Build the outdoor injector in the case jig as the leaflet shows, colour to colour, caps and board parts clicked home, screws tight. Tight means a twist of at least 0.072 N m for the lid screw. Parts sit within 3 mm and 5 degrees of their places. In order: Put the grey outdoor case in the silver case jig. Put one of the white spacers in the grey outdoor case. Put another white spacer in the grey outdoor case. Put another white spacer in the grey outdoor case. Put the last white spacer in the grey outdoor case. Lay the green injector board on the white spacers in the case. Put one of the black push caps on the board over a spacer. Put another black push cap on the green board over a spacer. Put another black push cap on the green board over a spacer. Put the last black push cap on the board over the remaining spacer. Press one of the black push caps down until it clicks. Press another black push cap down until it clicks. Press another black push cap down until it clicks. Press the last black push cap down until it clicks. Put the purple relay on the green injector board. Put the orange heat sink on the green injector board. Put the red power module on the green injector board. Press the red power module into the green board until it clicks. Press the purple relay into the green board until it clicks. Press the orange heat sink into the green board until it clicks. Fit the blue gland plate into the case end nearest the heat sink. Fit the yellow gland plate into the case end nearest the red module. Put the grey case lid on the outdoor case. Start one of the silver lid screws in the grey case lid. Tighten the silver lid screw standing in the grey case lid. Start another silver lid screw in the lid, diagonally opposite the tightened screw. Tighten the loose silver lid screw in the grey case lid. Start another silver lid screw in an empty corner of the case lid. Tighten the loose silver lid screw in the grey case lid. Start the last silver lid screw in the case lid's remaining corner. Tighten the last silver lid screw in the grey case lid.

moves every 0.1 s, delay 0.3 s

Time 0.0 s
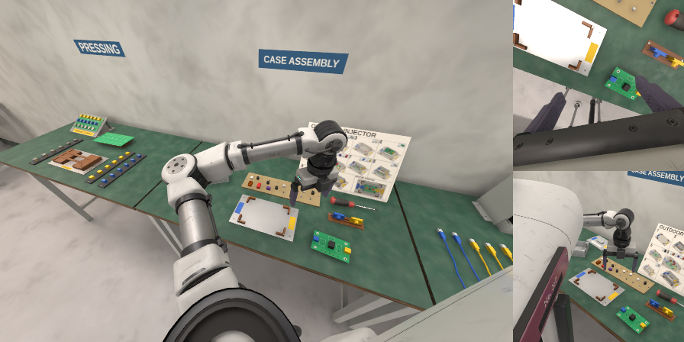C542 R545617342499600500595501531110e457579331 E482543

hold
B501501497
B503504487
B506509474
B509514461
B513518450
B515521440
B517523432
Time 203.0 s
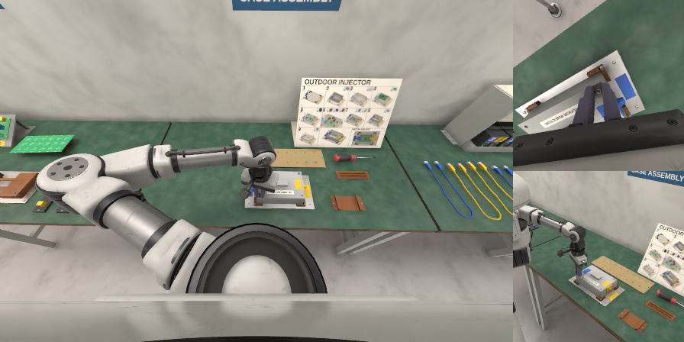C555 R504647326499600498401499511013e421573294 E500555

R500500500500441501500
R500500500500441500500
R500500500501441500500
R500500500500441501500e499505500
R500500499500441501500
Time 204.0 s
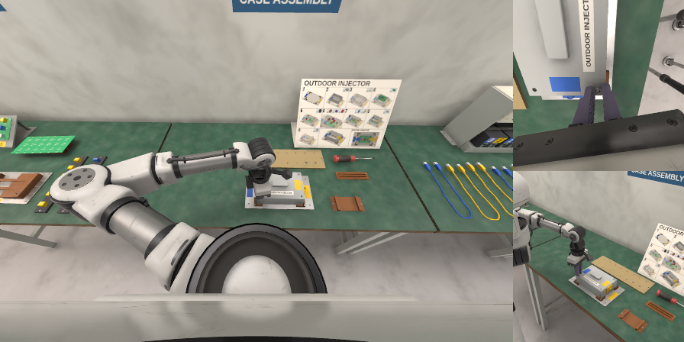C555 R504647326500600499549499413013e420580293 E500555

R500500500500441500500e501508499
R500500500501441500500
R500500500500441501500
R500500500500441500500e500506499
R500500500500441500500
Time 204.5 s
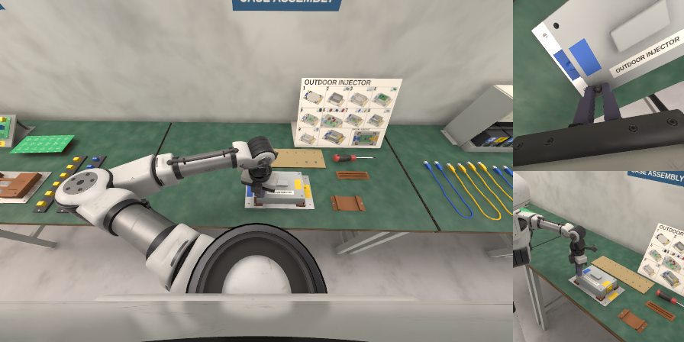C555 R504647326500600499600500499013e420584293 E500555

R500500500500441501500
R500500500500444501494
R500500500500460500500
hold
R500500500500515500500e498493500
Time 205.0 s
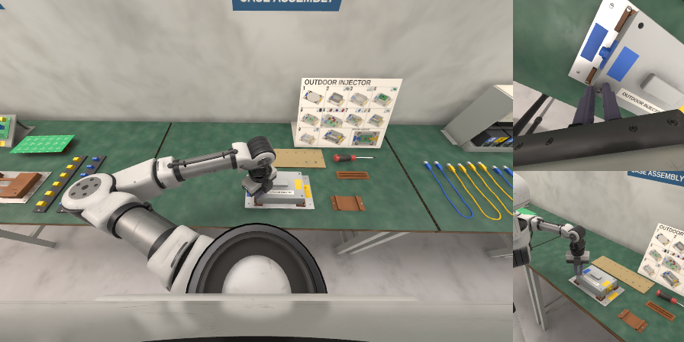C555 R504647326499600498560502580013e421588293 E500555

R500500500500542500497
R500500500500557500500
R500500500500559499500
R500500500500559499500e500491500
R500500500500559500500
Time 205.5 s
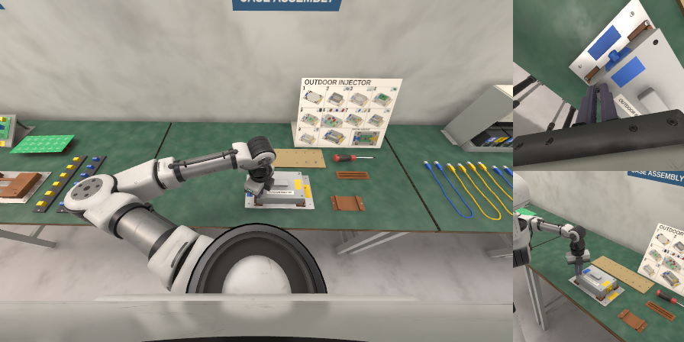C555 R504647326499600499569502572008e420586293 E500555

R500500500500559500500
R500500500500559500500e501491502
R500500500500559500500
R500500500500559500500e500491501
R500500500499559500500
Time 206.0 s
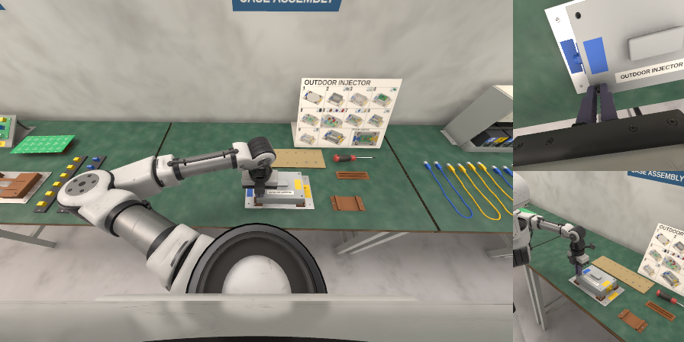C555 R504647326500600499594500466008e420582293 E500555

R500500500499559500500
R499500500500559499500e500491499
R499500500500559499500
R499500500500559500500
R499500500500559500500
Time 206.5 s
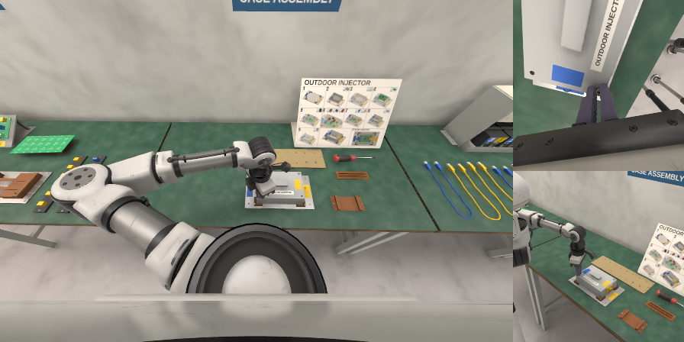C555 R504647326499600498528499404008e421579294 E500555

R500500500500559500500
R500500500500559500500
R500500501500559500500e500492501
R500500501500559499500
R500500501500559499500
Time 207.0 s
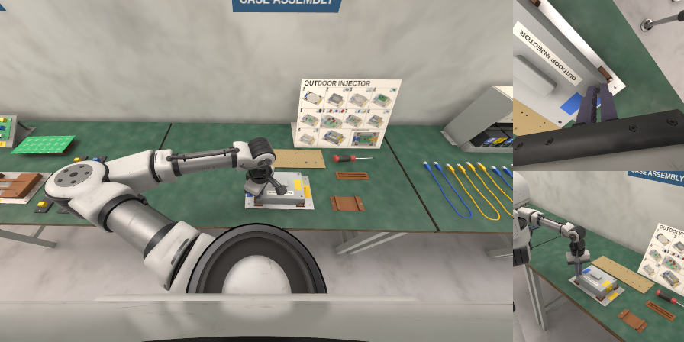C555 R504648325499600499431498428008e421577294 E500555

R500500500500559500500e501495501
R500500500500559500500
R500500500500556499506e502493500
R500500500500540499500
R500500500500521500500
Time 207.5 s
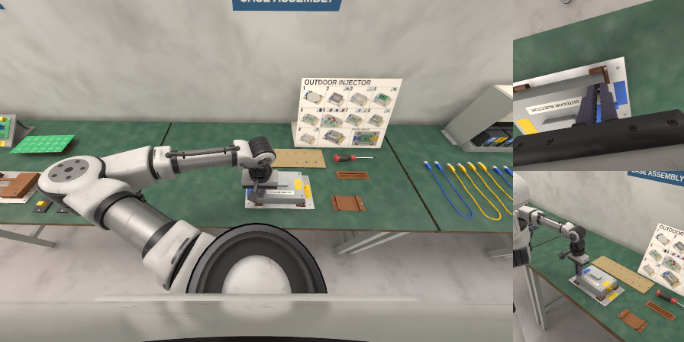C555 R504647325499600499406499534008e421572295 E500555

R500500500500508500500
hold
hold
hold
hold
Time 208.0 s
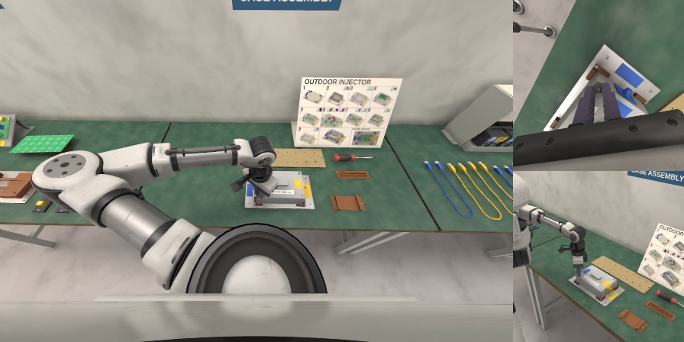C555 R504647325499600499426500567014e421571294 E500555

hold
R500500500500477500500
R500500500500454500500
R500500500500442501500e501504502
R500500500500441501500
R500500500500441500500
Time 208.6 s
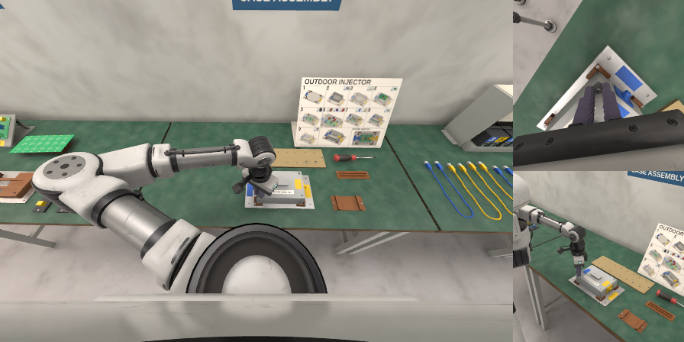C555 R504647325500600499405500532014e421572294 E500555

R500500500500441500500e500505499
R500500500500441501500
R500500500500441501500
R500500500500441500500e499506498
R500500500501441500500
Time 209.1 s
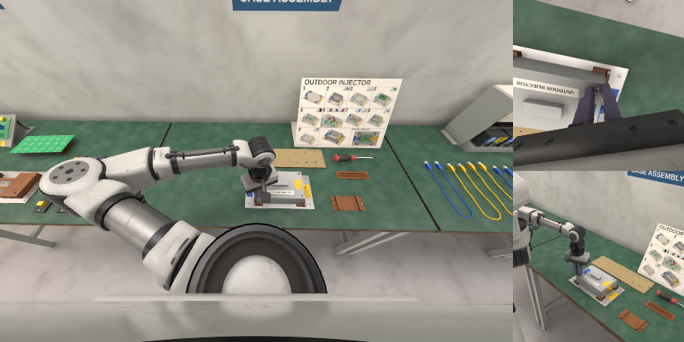C555 R504647325499600498419498442014e421575294 E500555

R500500500500441501500
R500500500500441501500e499505500
R500500500500441501500
R500500500500441500500e500504500
R500500500500441500500
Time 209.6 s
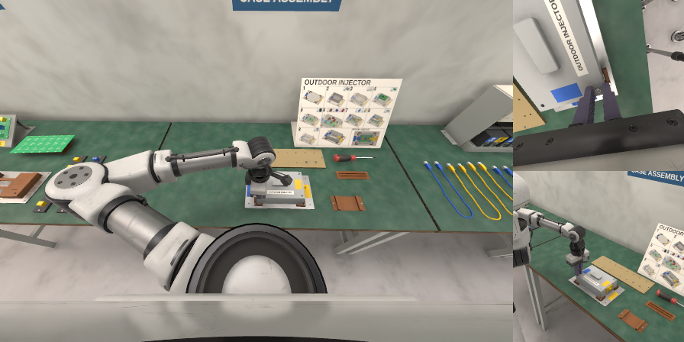C555 R504647326500600498510499400014e420578293 E500555

R500500500500441501500
R500500500500441501500
R500500500500441500500e501508499
R500500500501441500500
R500500500500441501500e500507500
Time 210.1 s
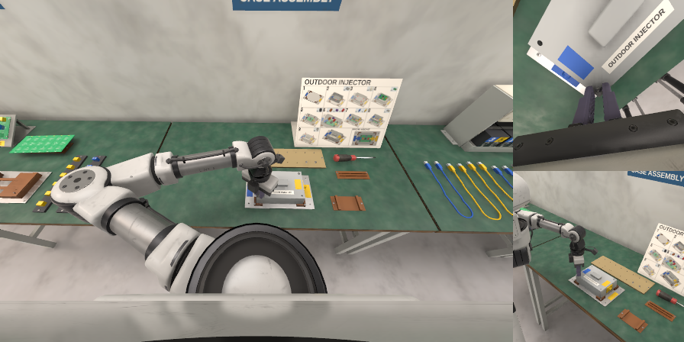C555 R504647325499600498591500459014e420582293 E500555

R500500500500441501500
R500500501500441500500e500507499
R500500500500441500500
R500500500500444500494
R500500500500460500500
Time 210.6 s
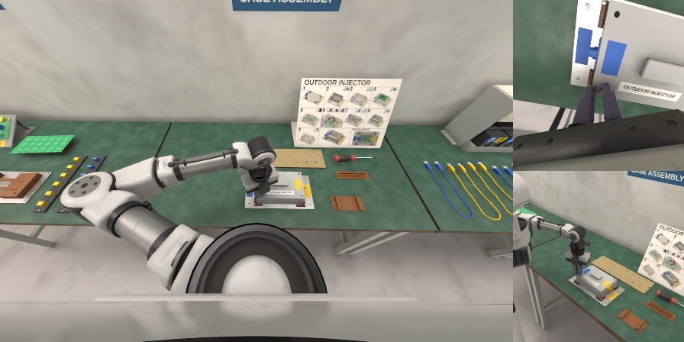C555 R504647326499600499581501558014e420586293 E500555

hold
R500500500500515500500e500494501
R500500500500542500500
R500500500500556500497
R500500500500559500500e500490502
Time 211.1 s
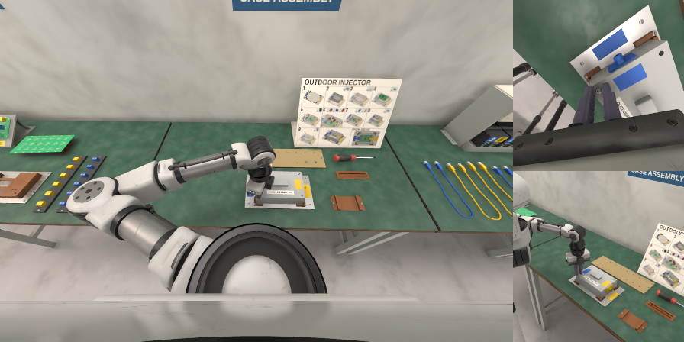C555 R504647326500600498546501589008e420588292 E500555

R500500499500559500500
R500500499500559500500
R500500500500559499500e500490500
R500500500499559499500
R500500500500559500500
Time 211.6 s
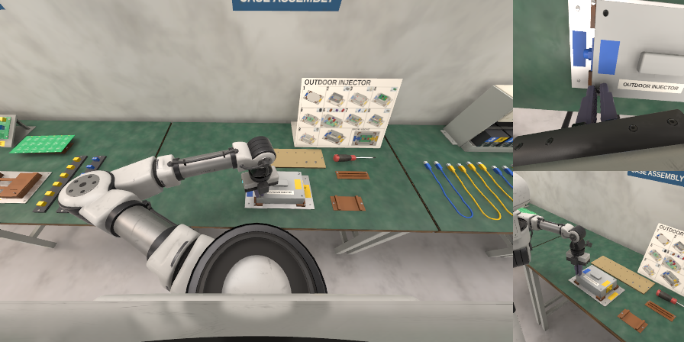C555 R504647326499600499600501497007e420584293 E500555

R500500500500559500500e501491502
R500500500500559500500
R499500500500559500500
R499500500500559500500
R499500500500559500500e500493500
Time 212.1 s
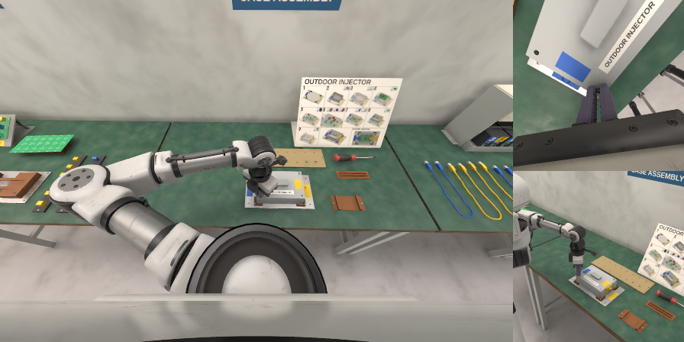C555 R504647326499600499548499412007e420579294 E500555

R499500500499559500500
R499500501499559500500e501491502
R499500501500559500500
R499500501500559499500
R499500500500559499500e500493499
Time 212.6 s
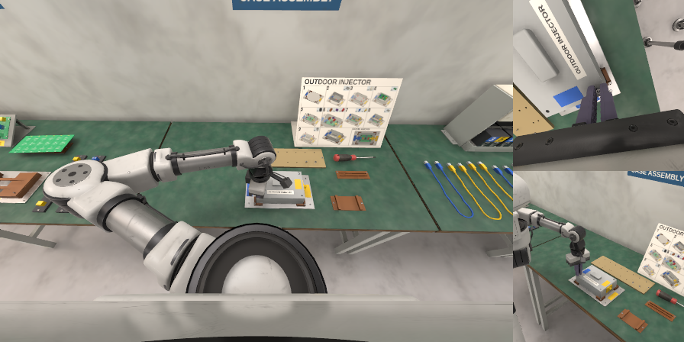C555 R504647325499600498457498410007e421576294 E500555

R500500500500559500500
R500500500500559500500
R500500501500559500500
R500500501500559499500
R500500501500556499506e501494500
